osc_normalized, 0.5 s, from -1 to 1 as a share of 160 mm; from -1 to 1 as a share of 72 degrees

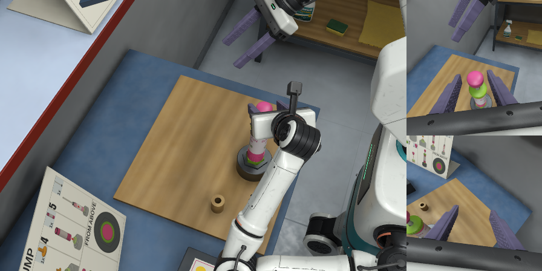R 531 -181 323, 54 45 -71, 64 -77 0, 71. L 405 -52 310, 39 -66 -64, -87 -50 0, 58. Base. Camera 302 650 1239, 19 -52 -84, -93 -36 1

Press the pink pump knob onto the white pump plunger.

[0.000, 0.000, 0.000, 0.000, 0.000, 0.000, -0.11, -0.127, 0.489, 0.291, 0.000, 0.000, 0.000, 0.09, 0.000, 0.000, 0.000]
